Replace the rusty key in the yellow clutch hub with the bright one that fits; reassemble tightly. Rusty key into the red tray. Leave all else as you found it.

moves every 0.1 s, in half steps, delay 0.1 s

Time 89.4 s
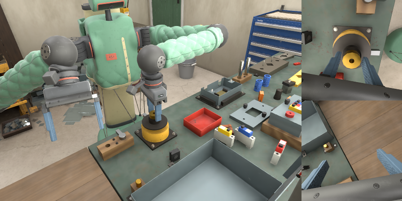C532 R445586349517583448405500469109e333597425 L494611398500600500439500579047e571567499

L501496502500392500500e489490494
L501496502500392500500
L499496503500390500500
L500496504500390500500
L502498504500394500500
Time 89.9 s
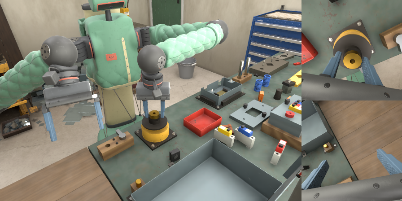C532 R445586349517583448405500469109e333597425 L494611398500600501401500488047e570562500

L501498502500392500500
L501496502500392500500
L502496504499392498500e486484493
L502496504499392498500
L499496503500392500500
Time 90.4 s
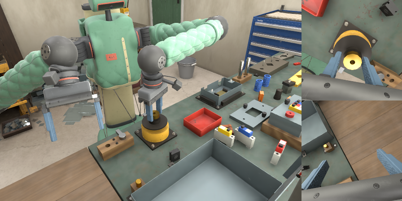C532 R445586349517583448405500468109e333597425 L494611398500600500460500409047e569557501

L501496502500394500500
L503498503500406500500
L502496504500428500500
L500496504500458500500
hold
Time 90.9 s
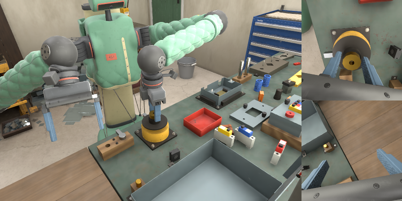C532 R445586349517583448405500469109e333597425 L494611398500600500541500409047e569553502

L501498502
L501498502498500501460
L502496504498500501460
L502496504500500500460
L500496504500500500464
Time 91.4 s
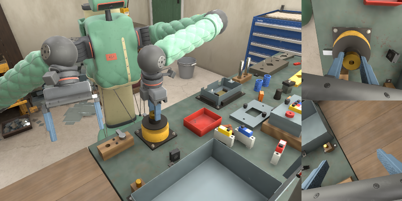C532 R445586349517583448405500469109e333597425 L495611398500600500543500410035e569553502

hold
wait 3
L500496504500530500500
L500496504500562500500e492518486
L500496504500586500500
L500496504500604500500
